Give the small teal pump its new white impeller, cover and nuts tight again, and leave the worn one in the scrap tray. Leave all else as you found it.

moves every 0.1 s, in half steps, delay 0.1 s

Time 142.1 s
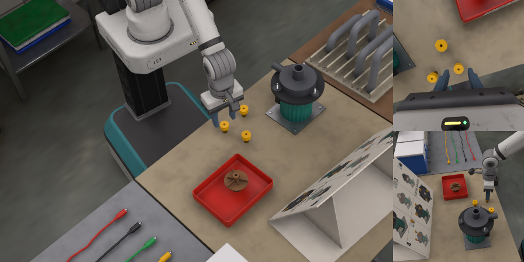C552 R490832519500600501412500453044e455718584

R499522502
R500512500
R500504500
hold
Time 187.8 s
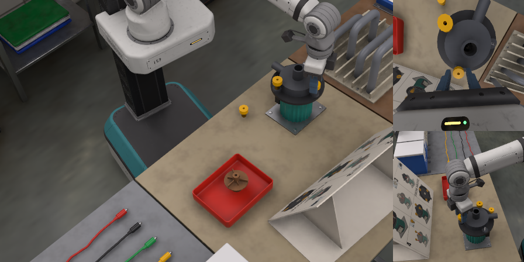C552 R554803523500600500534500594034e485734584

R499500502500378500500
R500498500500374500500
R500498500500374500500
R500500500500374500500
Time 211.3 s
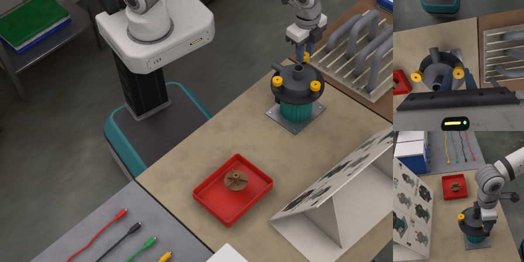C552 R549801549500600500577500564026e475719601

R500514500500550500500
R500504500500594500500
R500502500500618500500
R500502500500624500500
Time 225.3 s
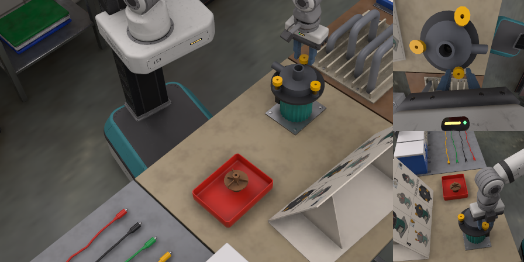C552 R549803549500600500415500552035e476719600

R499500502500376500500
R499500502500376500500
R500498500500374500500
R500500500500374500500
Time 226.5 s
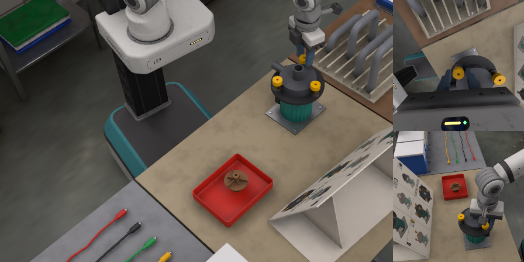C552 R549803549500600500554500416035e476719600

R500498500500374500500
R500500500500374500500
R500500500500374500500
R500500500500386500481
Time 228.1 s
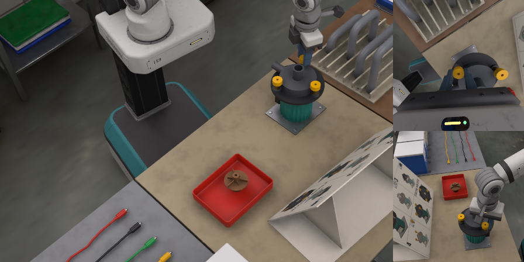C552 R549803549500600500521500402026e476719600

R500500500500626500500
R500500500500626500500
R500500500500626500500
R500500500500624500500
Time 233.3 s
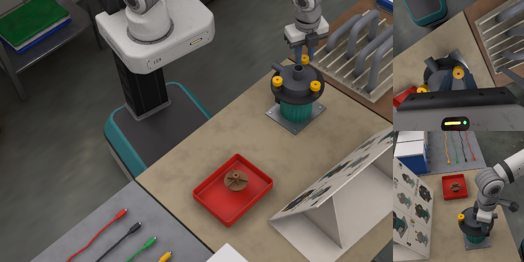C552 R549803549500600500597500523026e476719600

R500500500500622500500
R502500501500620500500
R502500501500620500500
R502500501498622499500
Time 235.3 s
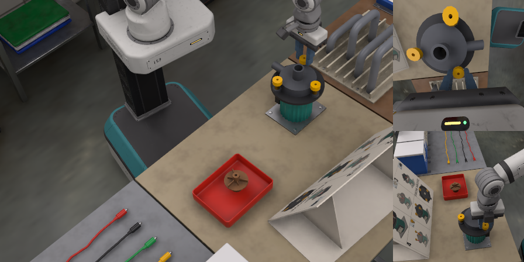C552 R549804549500600500442500581026e476719600

R500500500500622500500
R500500500500614500500
R500500500500576500500
hold
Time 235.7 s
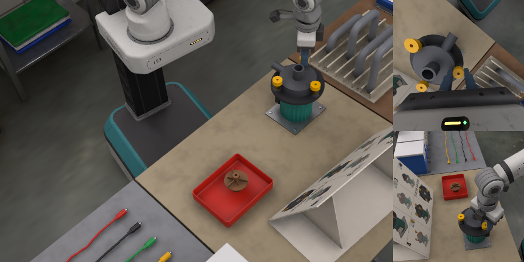C552 R549804549500600500522500598026e476719600

hold
R499500502500504500500
hold
R499500502500504500516
hold
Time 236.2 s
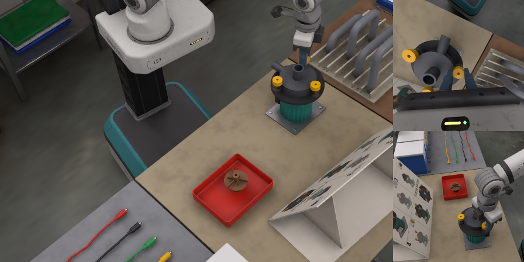C552 R549804549500600500533500594026e476719600

hold
hold
R500496500
R500474500500498500500
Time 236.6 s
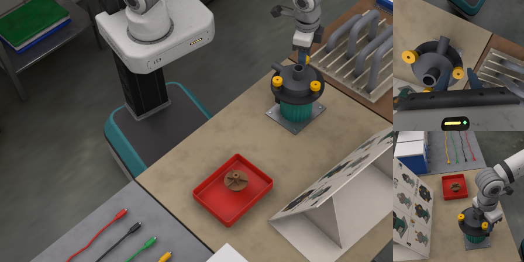C552 R549804549500600500535500594042e476719600

R497450500500492500528
R482428509500462500500
R462418520500426500500
R436422536500400500500
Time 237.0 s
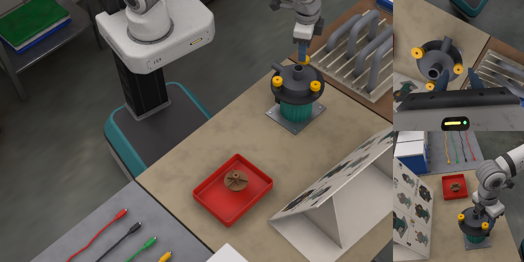C552 R548795550500600500524500597050e473717602

R416434547500390500500
R404450553502390501500
R407460552502398501500
R424474544502418501500
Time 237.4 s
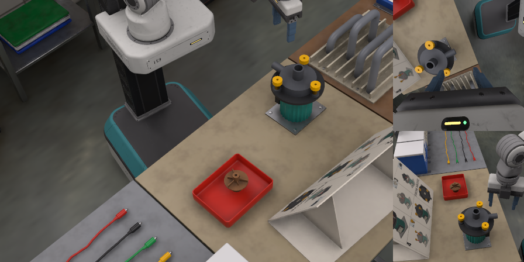C552 R532781558501600500452500588070e458707612

R446486530499442502500
R472496515499468502500
R491498505
hold
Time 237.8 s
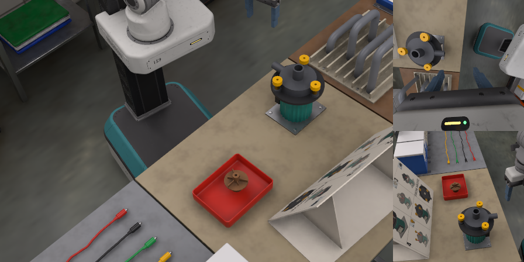C552 R520777565500600499420501559070e447703620

hold
hold
hold
hold
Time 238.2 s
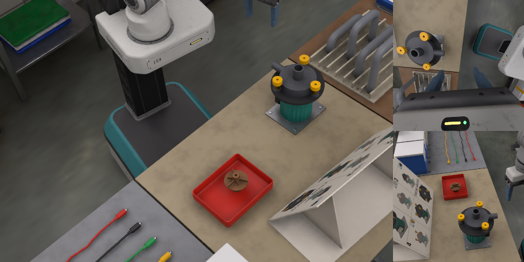C552 R520777565500600500418500558070e447703620

hold
hold
hold
hold
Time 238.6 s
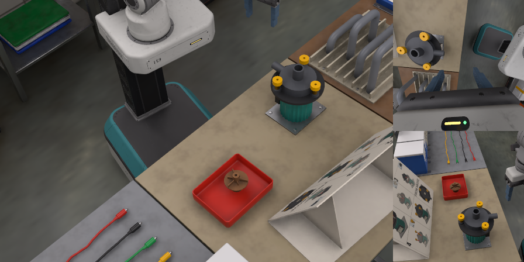C552 R520777565500600500418500558070e447703620

hold
hold
hold
hold
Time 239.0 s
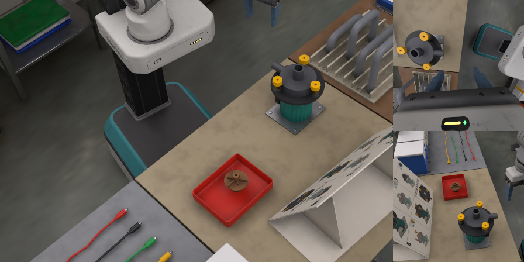C552 R520777565500600500418500558070e447703620

done
